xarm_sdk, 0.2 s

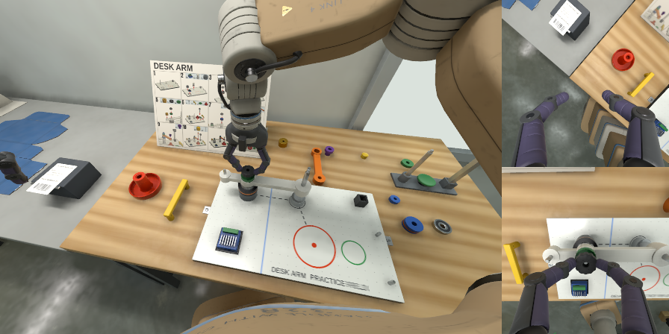R 411 -78 953, 0 -1 -100, -43 -90 1, 28, tips 0 -22 145, 0 23 146. L 360 356 1077, 28 10 -95, 35 -94 0, 52, tips 0 34 146, 0 -34 146. Base. Head -13 49. Camera 102 -16 1322, 64 -15 -75, -22 -98 0
right.set_servo_cartesian([411.2, -77.6, 953.1, 179.7, -0.4, -25.5])
right.set_gripper_position(188)
right.move_thumb(0.0, -21.6, 145.4)
right.move_index(0.0, 22.8, 146.4)
left.set_servo_cartesian([360.0, 355.5, 1077.4, 179.8, -17.4, 20.4])
left.set_gripper_position(348)
left.move_thumb(0.0, 34.5, 146.2)
left.move_index(0.0, -33.8, 146.3)
base.move(0.0, 0.0, 0.0)
head.move(-12.7, 48.7)

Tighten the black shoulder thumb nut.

right.set_servo_cartesian([409.8, -76.3, 952.8, 179.6, -0.4, -56.5])
right.set_gripper_position(88)
right.move_thumb(0.0, 3.8, 133.7)
right.move_index(0.0, -17.7, 125.6)
left.set_servo_cartesian([360.1, 355.4, 1077.4, 179.8, -17.4, 20.4])
left.set_gripper_position(351)
left.move_thumb(0.0, 35.2, 146.2)
left.move_index(0.0, -34.0, 146.3)
